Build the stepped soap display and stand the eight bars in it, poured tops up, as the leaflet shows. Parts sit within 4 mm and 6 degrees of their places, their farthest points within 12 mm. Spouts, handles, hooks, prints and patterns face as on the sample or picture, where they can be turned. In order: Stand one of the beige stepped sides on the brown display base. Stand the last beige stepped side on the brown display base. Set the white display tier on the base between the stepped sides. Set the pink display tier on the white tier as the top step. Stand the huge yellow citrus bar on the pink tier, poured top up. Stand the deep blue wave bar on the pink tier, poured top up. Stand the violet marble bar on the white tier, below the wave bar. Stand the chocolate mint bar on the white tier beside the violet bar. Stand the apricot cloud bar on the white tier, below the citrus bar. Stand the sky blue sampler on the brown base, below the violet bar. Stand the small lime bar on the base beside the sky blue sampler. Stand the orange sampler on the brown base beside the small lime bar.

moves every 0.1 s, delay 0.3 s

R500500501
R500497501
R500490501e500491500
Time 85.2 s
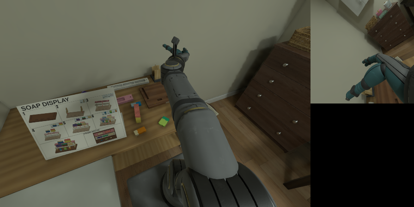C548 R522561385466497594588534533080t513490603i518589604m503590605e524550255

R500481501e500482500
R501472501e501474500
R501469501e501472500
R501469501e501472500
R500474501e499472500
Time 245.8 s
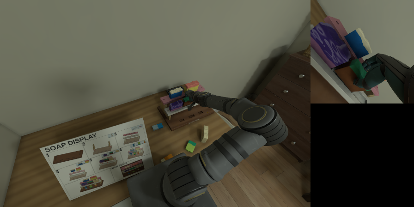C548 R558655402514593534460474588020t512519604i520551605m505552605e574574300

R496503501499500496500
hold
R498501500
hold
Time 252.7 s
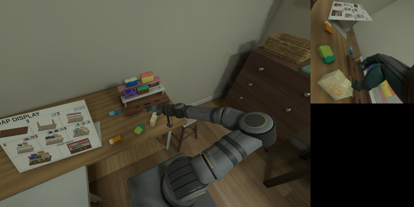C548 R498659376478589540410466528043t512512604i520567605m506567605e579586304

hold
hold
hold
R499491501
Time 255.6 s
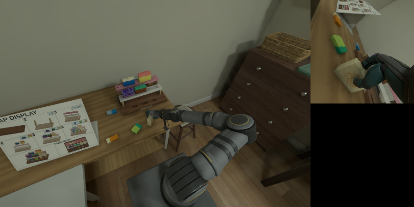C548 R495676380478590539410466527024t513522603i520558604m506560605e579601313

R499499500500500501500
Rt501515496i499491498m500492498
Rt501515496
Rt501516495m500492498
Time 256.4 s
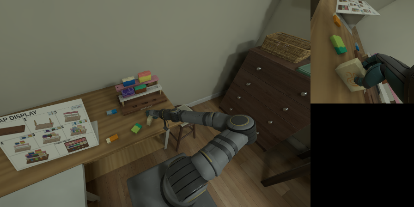C548 R495675380477589539410465527021t513524604i520557605m505558605e580602312

R500486504500501500500
R500479513499504500500
R501476524498508500500
R502471539497512500500
R502467549496514500500
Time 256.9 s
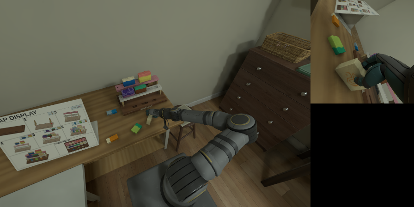C548 R495672382478589539411465529020t513524604i520556605m506557605e579599312

R502464555496515499500
R502463557496516499500
R501462558496517499500
R501462559496519499500
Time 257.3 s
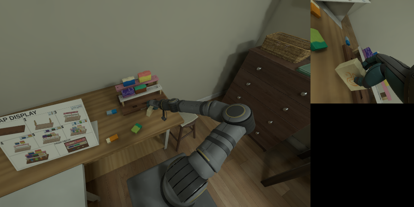C548 R495664394483591538415467541020t513524604i520556605m506557605e573591316

R501462559497520499500
R502462559499521499500
R502465558502521500500
R502470555504521500500
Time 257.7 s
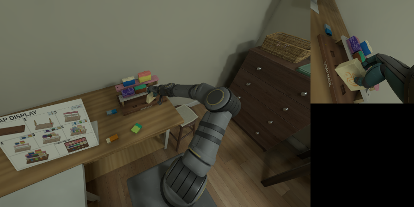C548 R496652413491593535424471559020t513524604i520556605m506557605e557578322

R500483548505522500500
R499496538506521500500
R498513527506519500500
R499526518505515500500
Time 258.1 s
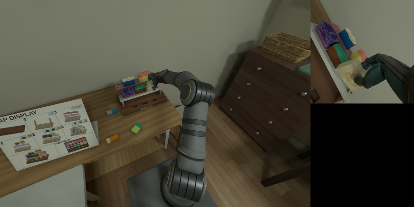C548 R497641432499593537440470575020t513524604i520556605m506557605e536573327

R500531510503511499500
R501528504
R501518501
R502509499500501500500
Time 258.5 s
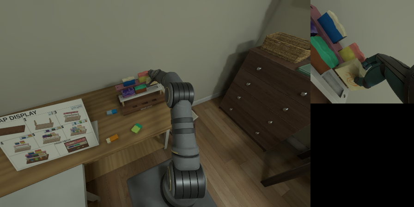C548 R496644441507591542457465583020t513524604i520556605m506557605e523577331

hold
hold
hold
hold
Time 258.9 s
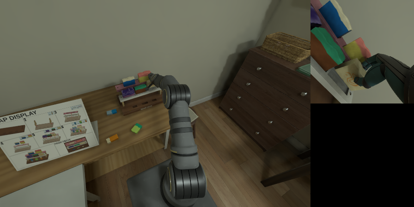C548 R496650442509590542460465585020t513524604i520556605m506557605e521581333

R500499500
R500500500
R500502500498500499500
R501502500496500498500
R501502501494499497500
R500501501494499497500
R499502501
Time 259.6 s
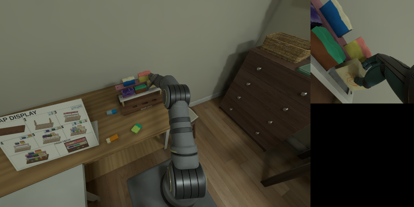C548 R496651442509591541460466585020t513524604i520556605m506557605e521581333

R499503500
R500505500
R501505500
R501505500
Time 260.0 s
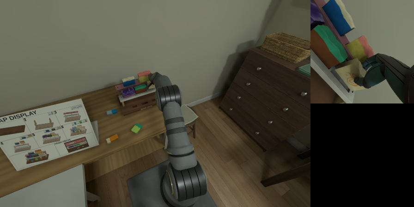C548 R496652442512593536458472587020t513524604i520556605m506557605e514583333

R501504499
R502502499
R503502499
R503503500498500497500
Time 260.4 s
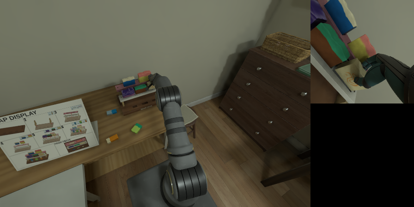C548 R496654442512593536458472587020t513524604i520556605m506557605e514584333

R499503502496500495500e474511499
R496502503495500494500
R493502503496500494500
hold
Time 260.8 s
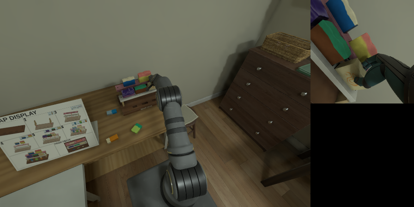C548 R497655442514593534458475587020t513524604i520556605m506557605e512585334

R498500501
hold
hold
hold
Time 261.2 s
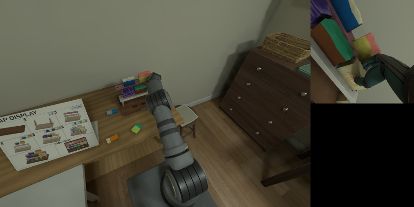C548 R496656443519593531457480588020t513524604i520556605m506557605e505590333

R500500500499500500500
R500501500
R500502500
Rt501513496i499493498m499494498
R501501500t500505499i500498499m500498499
Rt500499500i500501500m500501500
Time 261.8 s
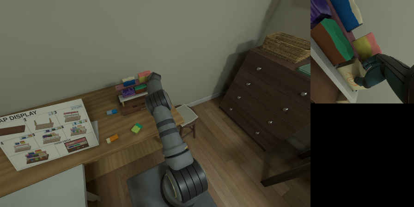C548 R495657443519594530457481588020t513524604i520556605m506557605e505590333

Rt500499500i500501500m500501500
Rt500498500i500502500m500502500
Rt500498500i500502500m500502500
Rt500497500i500503500m500503500
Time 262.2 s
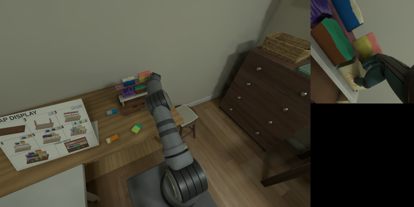C548 R495657443519594530457481588023t513522604i520558605m506558605e505591334

Rt500496500
Rm500501500
hold
Ri500501500
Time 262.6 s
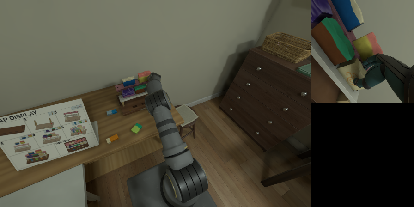C548 R496657443519594530457481588029t513519604i520561605m505562605e505591334

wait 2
R500490498
R498481496t500496500i500503500m500503500
R494476493499500502500t500491500i500508500m500508500
R489478490498500504500
R478480482495500508500m500505500
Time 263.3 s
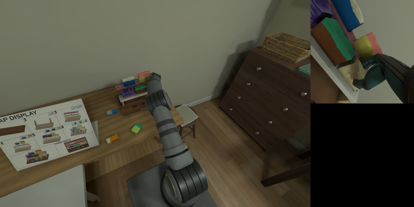C548 R495656443519594530457481588032t513517604i520562605m505562605e505589333

R468480474494500511500
R458478467492500513500
R452479462492499514500
R449480461492499515500
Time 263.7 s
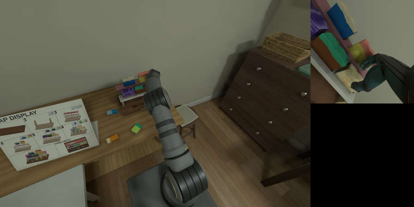C548 R491649438514595527458481589048t513509604i520570605m506570605e503582329

R447483460492498515500
R445489461492498514500e488484479
R443495463492498512500
R441501466492499511500
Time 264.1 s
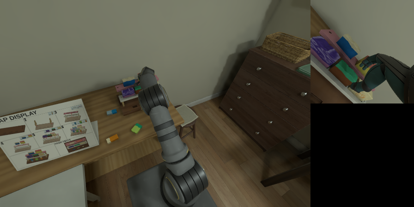C548 R474642426498598518460482590049t513509604i520570605m506570605e501573321

R440504469491499511500
R441510471490499511500
R444517474489499512500
R452529478488500513500
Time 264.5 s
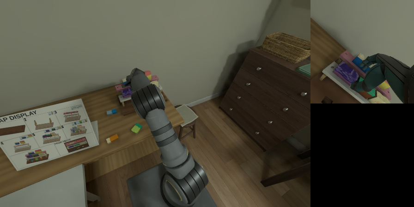C548 R455640413484598509461485591049t513509604i520570605m506570605e495571316

R462540482487500514500
R473552487487501513500
R481559491488501512500
R487559494491501509500
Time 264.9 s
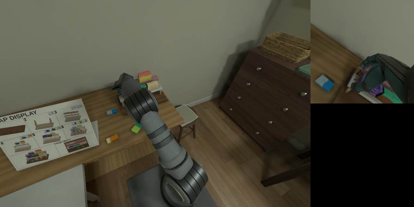C548 R436647404470595496462492592049t513509604i520570605m506570605e492576317

R490554496494501507500e502534520
R492542497
R494531498
R497518499
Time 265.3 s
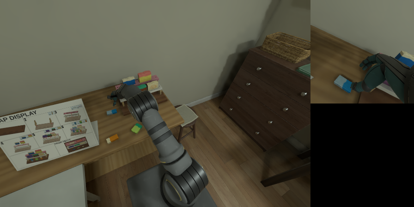C548 R429666400459590484463499593049t513509604i520570605m506570605e493587325

hold
hold
hold
R500506500500500501500
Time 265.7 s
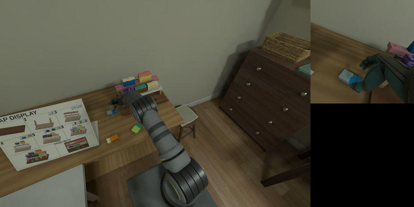C548 R426676399457589483464500593049t513509604i520570605m506570605e492592327

R499512499t500504500i500497500m500497500
R497518499t500506500i500495500m500495500
R497519499i500495500
R497517499t500504500i500499500m500499500
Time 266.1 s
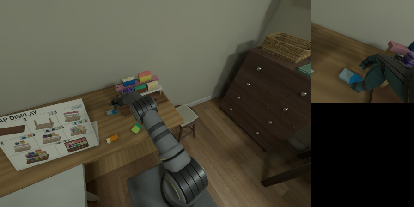C548 R426677399456588483464500593048t513509604i520570605m506570605e492594328

R498513499t500510499i500496500m500496499
R499508500t500502500i500499500m500499500
Rt500507499i500495499m500495499
Rt500496501i500501500m500501501
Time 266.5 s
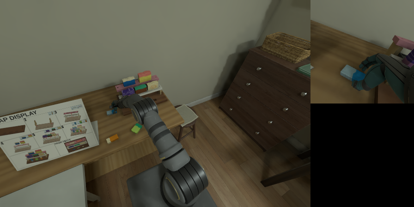C548 R425684399456588483464500593038t513515604i520565605m506566605e492598330

R500500499499500500500t500499501i500499501m500499501
Rt500497501i500501501m500496501
hold
Rm500495500
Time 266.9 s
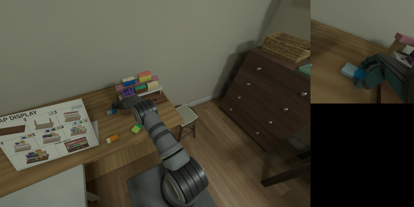C548 R425685399456588483464499593032t513518604i520563605m506563605e492599330

R501501500m500495500
Rm500495500
Rt500505499i500497499m499498499
Rt501514497i500493499m499496498
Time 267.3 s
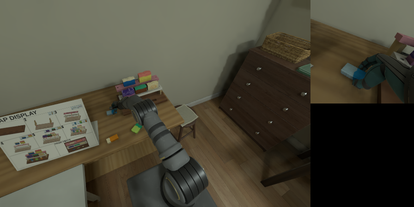C548 R425685398456588483464500593033t513516605i520563606m506560605e492599330

Rt501521495i499490498m499492497
Rt501520495m499490497
Ri499491498m499489496
Rt501519495
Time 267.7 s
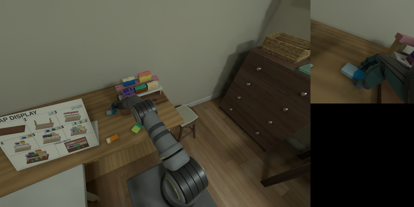C548 R425685398456588483464500593028t513519604i520560605m506559605e492599330

hold
hold
R501489500501499498500
R501478500502497496500
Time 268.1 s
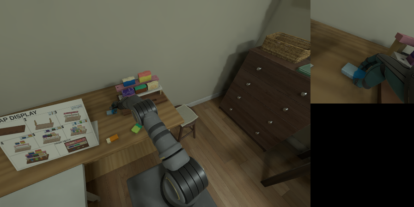C548 R425685398456588483464500593027t513519604i520559605m505558605e492599330

R499471500506493493500t501516496i499493499m500491498
R499474499509489489500t500513497i499495499m500492498
R499480499513488487500
R499485498515487485500
R500489497517488486500
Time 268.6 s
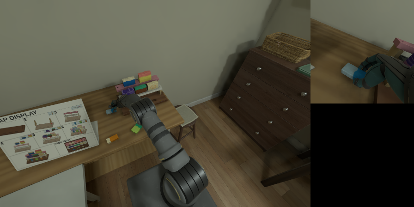C548 R425679398461591484459498591027t513519604i520559605m505558605e490594327

R500490496518488486500
R502490495518488487500
R503487494517488487500
R506485493517487488500
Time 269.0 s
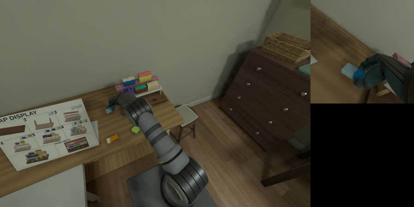C548 R425674398478598497446491583027t513519604i519559605m505559605e487589323

R509483492516486488500
R512482493515485488500
R514482493514484487500
R516484494514483487500
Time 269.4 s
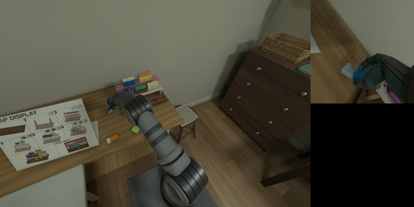C548 R426671397490599513434484574027t513519604i519559605m505559605e488585321

R517487495513483488500
R519489497513483488500
R519491498513483489500
R520492499513482489500
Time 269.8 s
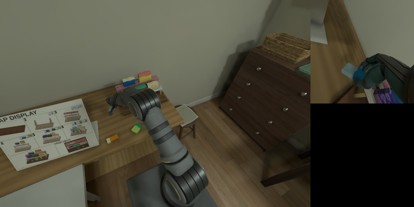C548 R431664395502595531418483555027t513519604i519559605m505559605e497576322

R520494500513482489500
R521495502513482489500
R522497503513481490500
R523498504512481491500
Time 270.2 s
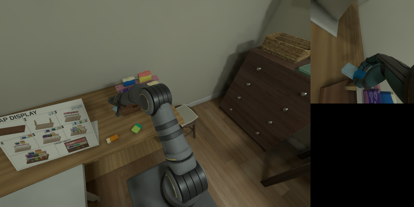C548 R438661395506588546407488534027t513519604i519559605m505559605e506573324

R524500506512481491500
R524501508512480491500
R524503510511479492500
R525504512510479493500
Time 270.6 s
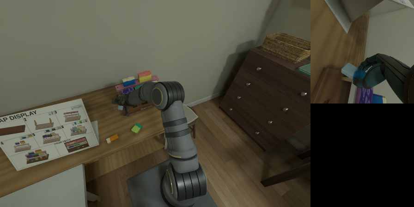C548 R444660396505581559401495515027t513519604i519559605m505559605e514573326

R526506514510478494500t499514496i500494498
R527507517510478495500t500516496i500493498m500490497
R527508519509478496500t500518495i500492498m500489496
R525509519508479498500t501520494
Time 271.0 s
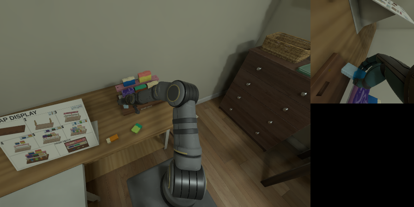C548 R451661399497572569400504491027t513519604i519559605m505559605e527577331

R521509517507481499500e534548505
R515510512505486500500
R508509507504491501500
R503507502t501516496i499493499m499490497
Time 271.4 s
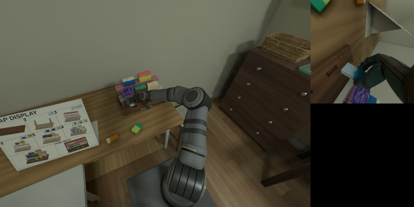C548 R460663406480564574407512464027t512519604i520559605m506559605e547596336

Rt501513497i499495499m499492497
hold
R500500500
hold
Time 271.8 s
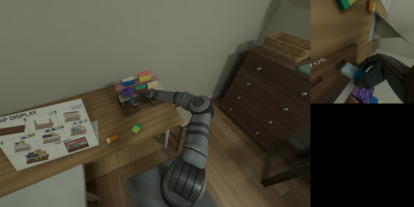C548 R463666408471561574411513455027t512519604i520559605m506559605e550602336

hold
R499503500501501501500
R498506499501502502500
R498508499501502502500
R499508500
